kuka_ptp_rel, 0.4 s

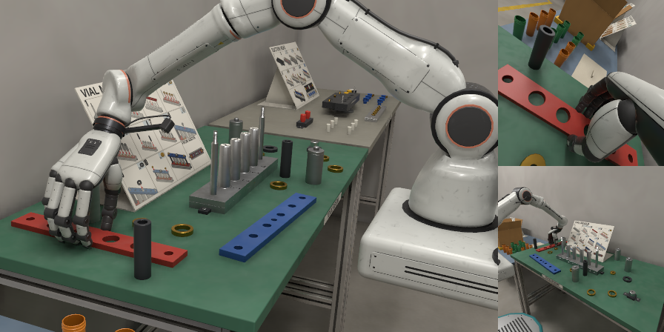R joints -8 52 72 25 70 -128, 694 226 21, 0 0 -100, -4 100 0, 50, tips 21 32 176, 30 103 178, 6 103 177, -16 116 173, -38 114 155. Torso joints 507. Base. Camera 31 1015 480, 38 -88 -30, -91 -41 5

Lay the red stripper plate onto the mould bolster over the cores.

PTP_REL {A1 0.01, A2 -0.53, A3 0.03, A4 -0.35, A5 0.44, A6 0.25}
GRIP(34.9)
SET_ring({ring_x -0.5, ring_y -2.9, ring_z 0.0})
SET_little({little_x 0.0, little_y 3.1, little_z 0.1})
